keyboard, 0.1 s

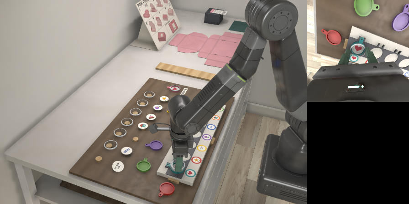R 99 825 839, 0 100 0, -3 0 100, 48. Base. Camera 886, 1 56 83, 100 -2 0

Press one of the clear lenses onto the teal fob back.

> f3 x9
